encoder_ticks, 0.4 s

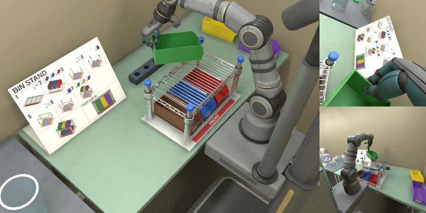R joints 3 17 10 76 17 68 -47, 517 98 312, -10 -12 -99, 65 74 -16, 0, tips 13 34 104, 18 42 105, 3 44 104. Torso joints 580. Base. Camera -201 884 1146, 44 -51 -74, -75 -66 1
2084,2238,2160,2909,2241,2818,1513,0,13,34,104,18,42,105,3,44,104,580,0,0,2048

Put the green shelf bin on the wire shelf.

2023,2118,2137,3042,2143,2731,1812,0,21,70,81,15,20,92,4,34,99,580,0,0,2048
